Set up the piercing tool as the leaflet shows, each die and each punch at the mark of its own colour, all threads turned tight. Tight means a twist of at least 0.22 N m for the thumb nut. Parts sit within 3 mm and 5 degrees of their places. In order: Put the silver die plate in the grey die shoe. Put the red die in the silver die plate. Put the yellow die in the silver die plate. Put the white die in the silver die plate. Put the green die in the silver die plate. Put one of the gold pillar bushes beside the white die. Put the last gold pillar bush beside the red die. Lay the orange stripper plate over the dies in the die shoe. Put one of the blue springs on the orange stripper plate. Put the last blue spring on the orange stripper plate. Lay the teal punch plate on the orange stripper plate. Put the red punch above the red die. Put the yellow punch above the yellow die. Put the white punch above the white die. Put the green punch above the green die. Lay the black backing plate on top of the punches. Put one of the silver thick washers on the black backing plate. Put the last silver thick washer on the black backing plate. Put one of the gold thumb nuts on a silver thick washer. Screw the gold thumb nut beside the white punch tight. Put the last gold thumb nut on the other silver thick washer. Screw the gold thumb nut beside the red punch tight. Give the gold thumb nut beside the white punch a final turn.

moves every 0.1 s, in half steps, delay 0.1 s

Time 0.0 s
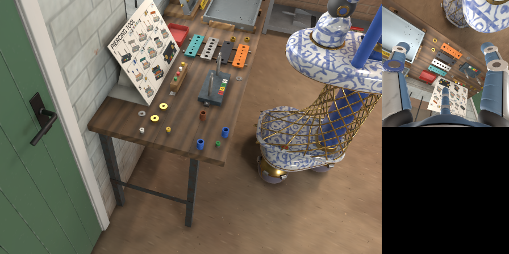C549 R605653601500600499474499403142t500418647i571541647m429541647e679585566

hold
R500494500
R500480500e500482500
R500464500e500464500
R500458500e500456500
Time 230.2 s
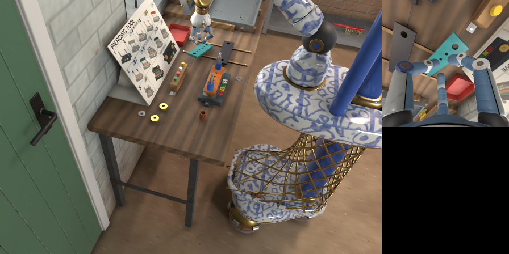C549 R527724573499600501405498530025t500480641i519501641m478503641e560609518

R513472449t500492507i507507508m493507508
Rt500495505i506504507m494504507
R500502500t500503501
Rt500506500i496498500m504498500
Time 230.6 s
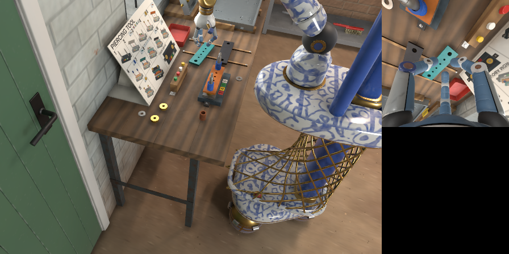C549 R530718562499600500405499530027t500476647i517510647m481511647e564601510

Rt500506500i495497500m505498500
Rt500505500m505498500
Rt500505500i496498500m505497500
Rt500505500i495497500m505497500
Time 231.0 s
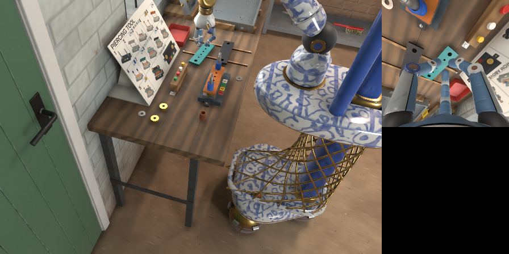C549 R530718561499600500405499530017t500483647i513507647m485509647e563601511

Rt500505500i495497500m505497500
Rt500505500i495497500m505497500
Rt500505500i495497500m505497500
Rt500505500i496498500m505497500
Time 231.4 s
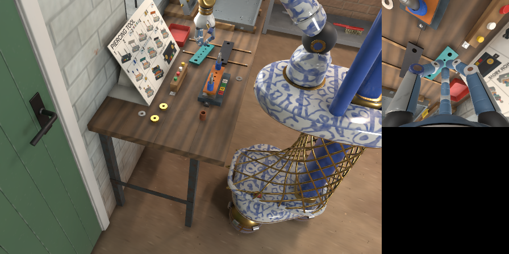C549 R530719561499600500405499530005t500489647i508504647m491505647e563601511

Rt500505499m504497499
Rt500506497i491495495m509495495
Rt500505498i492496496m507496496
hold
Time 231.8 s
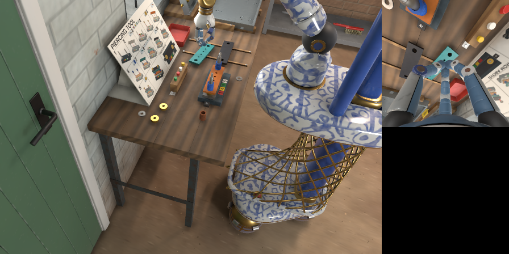C549 R530719561499600500405499530000t500492647i506504648m493504648e563601511

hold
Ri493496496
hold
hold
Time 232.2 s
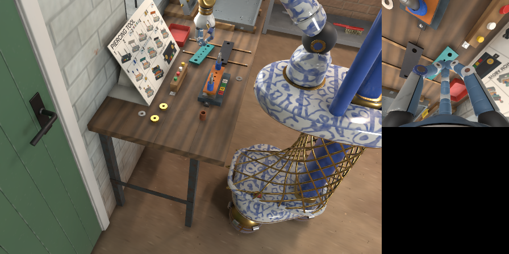C549 R530719561499600500405499530000t500492647i506503648m493503648e563601511

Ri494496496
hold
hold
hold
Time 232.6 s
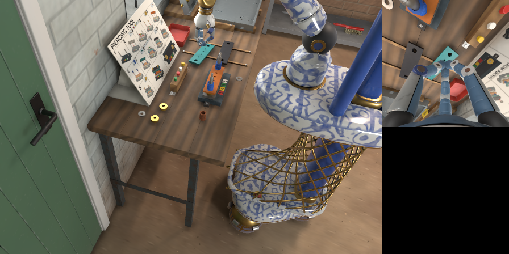C549 R530719561499600500405499530000t500492647i506503648m493503648e563601511

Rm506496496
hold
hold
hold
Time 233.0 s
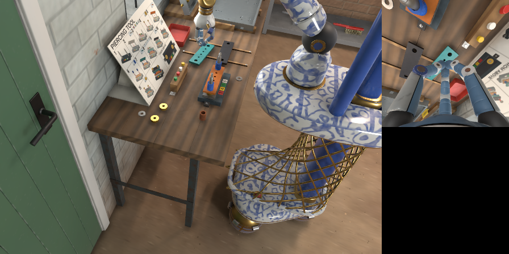C549 R530719561499600500405499530000t500492647i506503648m493503647e563601511

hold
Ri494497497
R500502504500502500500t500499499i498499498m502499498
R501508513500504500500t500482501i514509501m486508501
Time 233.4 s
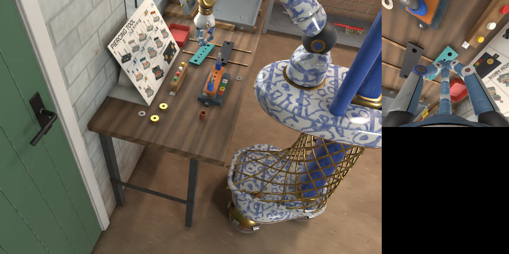C549 R530719561499600500405499530000t500492647i506503648m493503647e563601511

R501514517499506498500t500470501i532519501m468518501
R500516520499508498500t500462500i536521500m464521500
R500514522500508500500t500473498
R502514521500508500500m487508498
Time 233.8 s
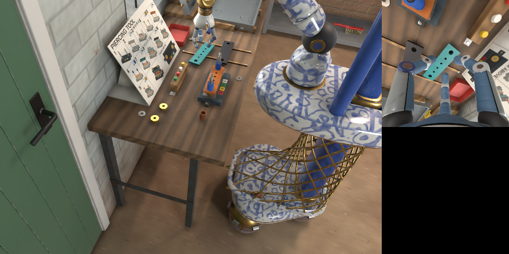C549 R530721565500600500406500534055t500464649i531518649m469517649e562604513

R500514520499508498500
R500516520499506498500t500499500i501501499m499501499
R500516520500506500500
R501516517500506500500
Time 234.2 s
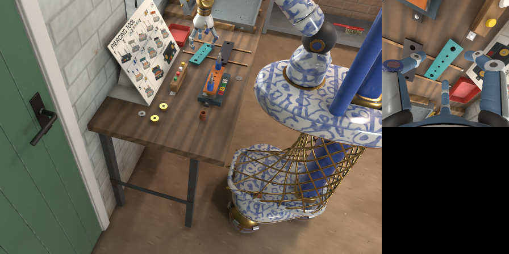C549 R530725569501600499408502539085t500449646i543525647m456525647e560608516

R501514517500504500500
R501516517500504500500
R499514518500504500500
R501516517500504500500
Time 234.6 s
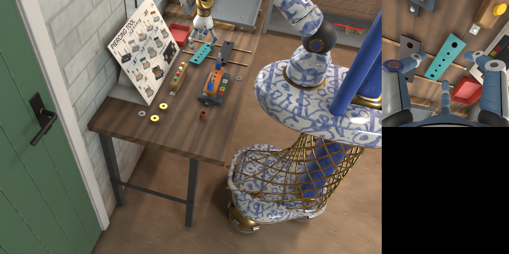C549 R530728573501600499410502543084t500450647i543525647m456525646e559612520

R501516517
R500516515500502500500
R500514515
R500514515500502500500
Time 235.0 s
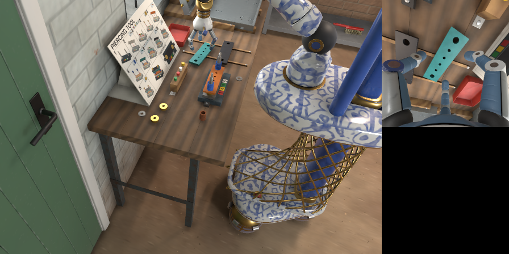C549 R530732577502600498411502545084t500450647i543525647m456525646e557616523

R500516515
R499516513502502499500
R501516513
R501516513500500500500
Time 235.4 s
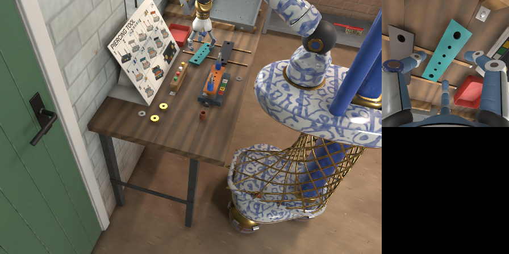C549 R530736580502600499411503546084t500450647i543525647m456525646e556621526

R502516514
R500516515
R499510509
R499504503
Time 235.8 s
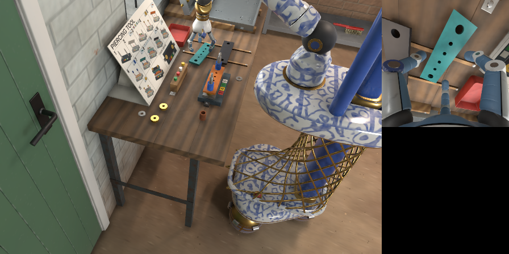C549 R530739583503600498411503546084t500450647i543525647m456525646e556623528

hold
hold
hold
hold
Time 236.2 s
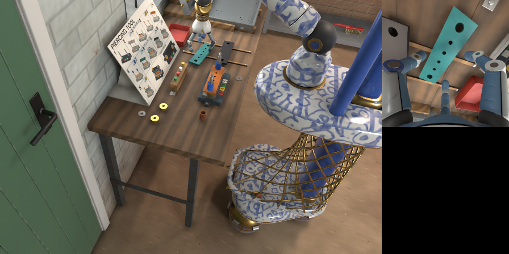C549 R530740584502600499411503546084t500450647i543525647m456525646e556624529

R500508500
R500518500
R500520500
R500518500t500503500i498498500m503499500
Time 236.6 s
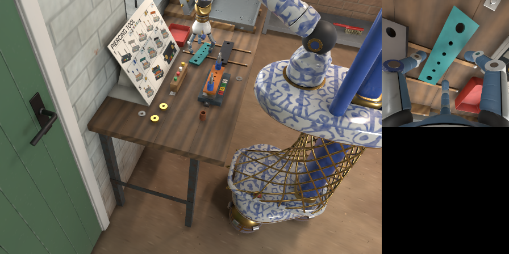C549 R530742584502600499411503546084t500450647i543525647m456525646e556625529

R502516499t500505500i496497500m505498500
R500512500t500505500i496497500
Rt500505500i496498500m504497500
R500500500t500505500i496498500m504497500
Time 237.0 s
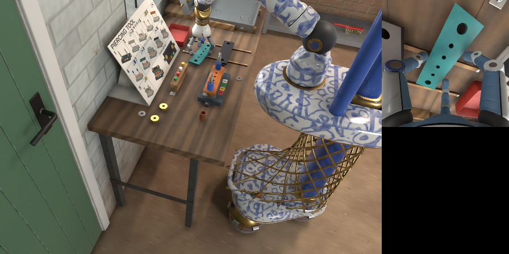C549 R530745584502600499411503546076t500454647i540523647m460524646e555628530

Rt500501500i496498500m504497500
Rt500499500i496497500m504498500
Ri496497500m504497500
Ri496497500m504497500
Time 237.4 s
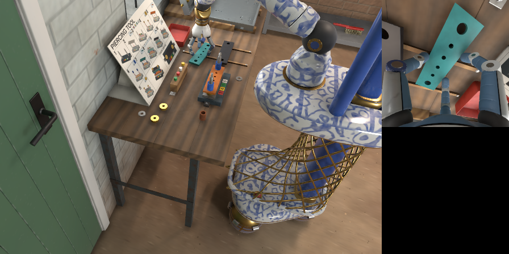C549 R530745584502600499411503546069t500455647i536521647m464521647e555628530

Ri496497500m504497500
Ri495497500m504497500
Rm504497500
Ri495497500m504497500
Ri495497500m504497500
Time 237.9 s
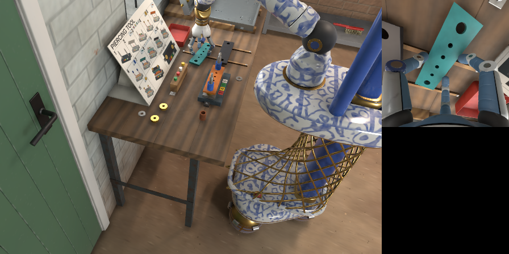C549 R530745584502600499411503546063t500454647i531519647m468519647e555628530

Ri495497500m504497500
Ri495496500m505497500
Ri495496500m505497500
Ri495496500m505496500
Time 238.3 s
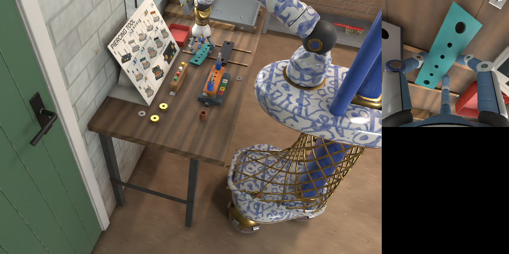C549 R530745584502600499411503546059t500454647i527517647m471517647e555628530

Ri494495499m505496499
Rt500501500i494495499m505496499
Ri494495499m505496499
Rt500501500i494495499m505496500
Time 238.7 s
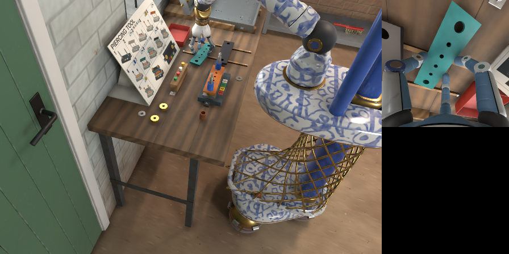C549 R530745584502600499411503546053t500453647i523515647m476515647e555628530

hold
Rt500501500i495495499m504496500
Ri495495499m505496499
Ri495495499m505496499
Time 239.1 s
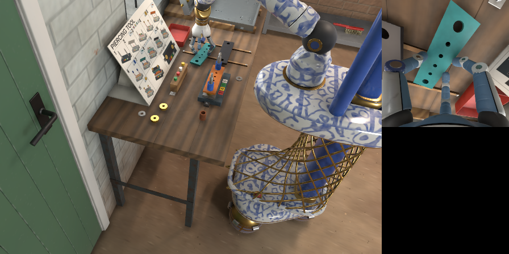C549 R530745584502600499411503546047t500453647i519513647m480513647e555628530

Ri495495499m505496499
Ri495495499m505496499
Ri499498499
Rm504496500
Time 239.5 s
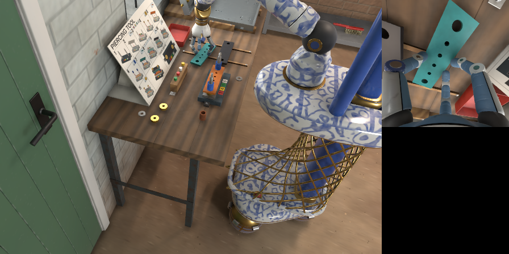C549 R529745584502600499411503546041t500453647i516511647m484511647e555628530

Rt500505499i494495497m505496497
Rt500515497i483489490m515490490
Rt500524494i474483482m524484482
Rt500526493i475482480m524483481
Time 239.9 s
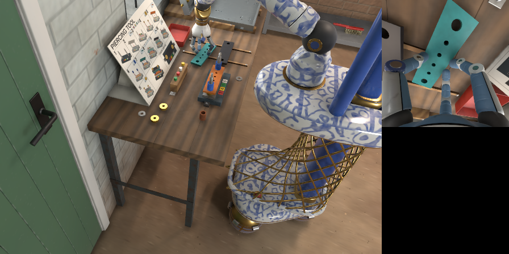C549 R530745584503600499411503546034t500454646i511510646m489510645e555628530

Rm521484483
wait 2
R500500500
R500498500
R500494500
R500492500
R500490500
